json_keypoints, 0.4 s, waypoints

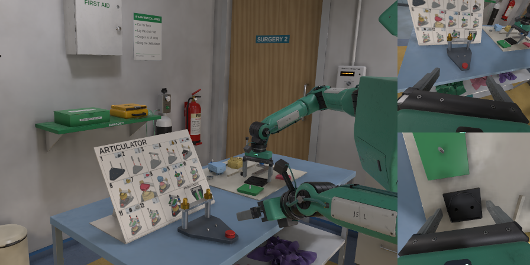R 436 -455 33, 0 0 -100, 91 -41 0, 104. L 465 192 156, 50 -71 -50, -82 -57 -1, 110. Base. Camera 538 1056 540, 10 -97 -21, -99 -11 3
{"right": {"points": [435.9, -454.8, 153.5, 379.8, -429.5, 33.3, 492.6, -480.2, 33.6]}, "left": {"points": [405.3, 277.0, 215.7, 412.2, 154.8, 155.3, 518.7, 229.4, 156.6]}, "base": [0.0, 0.0, 0.000]}

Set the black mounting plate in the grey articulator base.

{"right": {"points": [436.1, -454.5, 138.7, 380.1, -429.2, 18.5, 492.9, -480.0, 19.0]}, "left": {"points": [405.3, 277.2, 215.6, 412.2, 154.9, 155.5, 518.7, 229.4, 156.7]}, "base": [0.0, -0.1, 0.000]}
